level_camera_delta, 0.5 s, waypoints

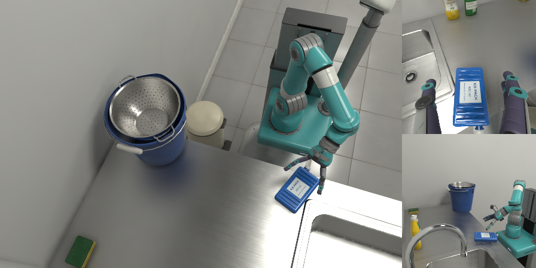R 259 1039 366, -52 64 -56, -74 0 68, 106, tips 0 -64 122, 10 63 123, -10 63 123. Camera 2074, -7 88 47, 100 8 0

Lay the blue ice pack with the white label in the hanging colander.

R500603500t500500499i500500500m500500500
